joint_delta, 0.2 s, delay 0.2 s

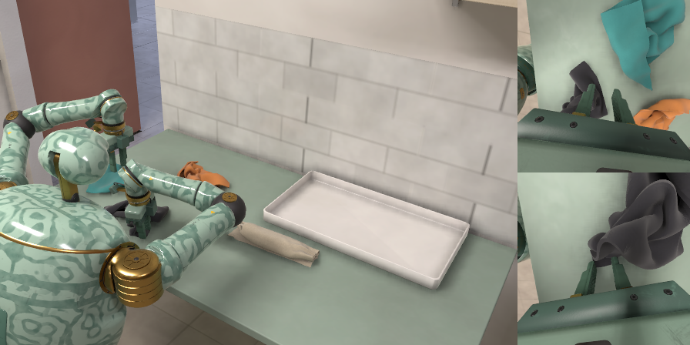R joints 113 7 -83 113 -132 117 134, 438 42 20, 12 5 -99, 92 38 13, 28. L joints 136 49 -91 106 -116 128 103, 528 234 138, 0 0 -100, 100 0 0, 32. Torso joints 110. Base. Camera -445 -943 972, 72 48 -50, 56 -83 2

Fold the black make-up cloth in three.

R498500499501499499501495 B500500500
